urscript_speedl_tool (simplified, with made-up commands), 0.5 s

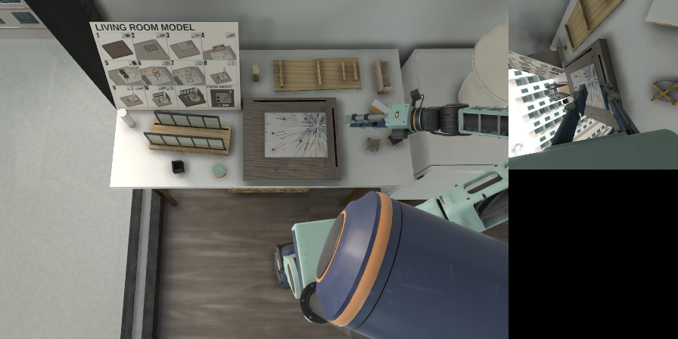R 300 1058 444, -72 65 24, 66 75 -1, 31. Base. Camera 1172, 0 96 27, 100 0 0

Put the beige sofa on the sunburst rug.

speedl(in_tool([0.088, 0.040, -0.035, -0.33, 0.24, -0.22]), a=5)
rq_move(164)
set_base([0.000, 0.000, 0.000])
